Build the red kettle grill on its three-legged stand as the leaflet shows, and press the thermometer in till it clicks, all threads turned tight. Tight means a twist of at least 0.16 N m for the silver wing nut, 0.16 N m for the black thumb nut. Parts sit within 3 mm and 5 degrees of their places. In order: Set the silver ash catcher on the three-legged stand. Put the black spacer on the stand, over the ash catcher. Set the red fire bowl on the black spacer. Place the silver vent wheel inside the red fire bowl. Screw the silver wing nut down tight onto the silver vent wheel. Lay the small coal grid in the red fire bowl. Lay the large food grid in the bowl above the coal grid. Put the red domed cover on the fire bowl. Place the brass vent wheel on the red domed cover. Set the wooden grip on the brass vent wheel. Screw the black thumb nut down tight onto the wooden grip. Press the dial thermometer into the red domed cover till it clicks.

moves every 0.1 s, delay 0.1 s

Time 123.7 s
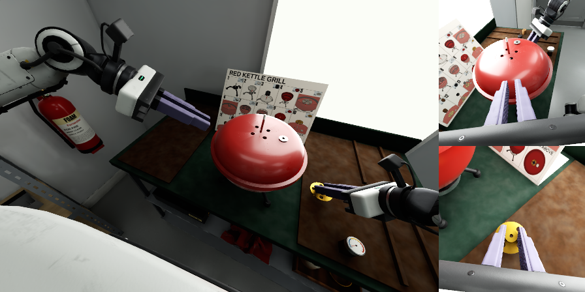C546 R582608311486579559597500523024e632538211 L491557325582557504505500400013e373537285

R489443504
R484444505500501500500
R479446506e496477518
R474449508500501500500
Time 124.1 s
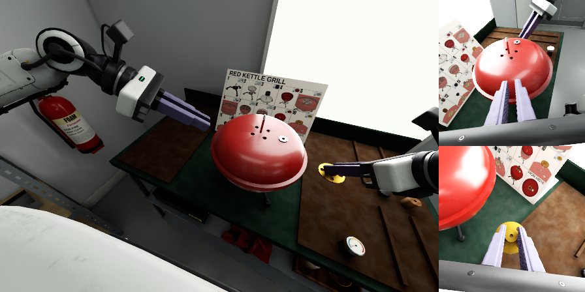C546 R575580313487579559598500522024e631528215 L491556325582557504505500400013e373537285

R470451509
R465454511500502500500
R461458512
R458462513500501500500e477467537
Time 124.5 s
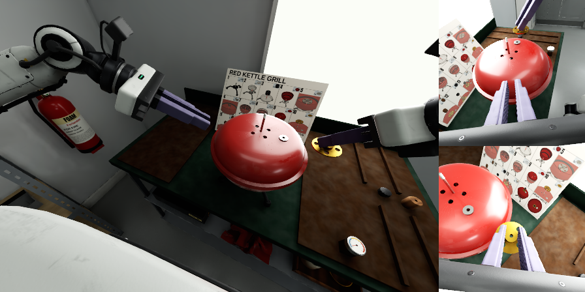C546 R562561317488580559598500519024e627518226 L491556325582557504505500400013e373537285

R457466513500501500500e473467535
R459471512
R464478510
R474484508501501501500
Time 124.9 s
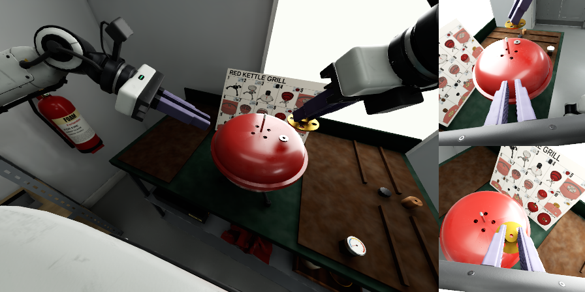C546 R542546323489580559598500518024e613502244 L491556325582557504505500400013e373537285

R483490505
R491495502
R497498501
hold
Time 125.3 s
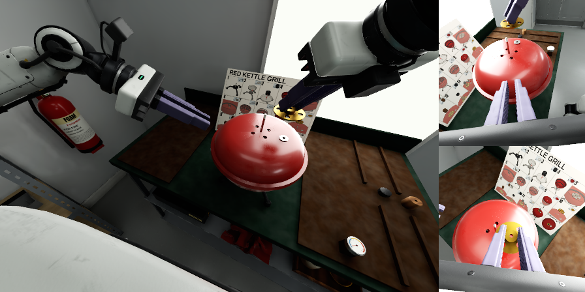C546 R537543324489580560598501517024e609500247 L491556325582557504505500400013e373537285

hold
R492502503
R484504507
R480505509500500499500
R480504509
